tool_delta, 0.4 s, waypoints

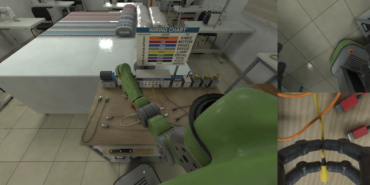R -76 660 522, 7 100 1, 16 0 -99, 0, tips 18 -7 131, 18 5 131, -18 11 129, -18 -11 129. L -565 687 -97, 0 100 0, 61 0 79, 126, tips 18 74 147, 18 -74 147, -18 -74 147, -18 74 147. Base. Head -30 50. Camera 712, 0 76 64, 100 0 0

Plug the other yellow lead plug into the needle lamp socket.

R505542474497498552501t500518486i500474478m500477485r500524484 L500500500500500500500 B500500500
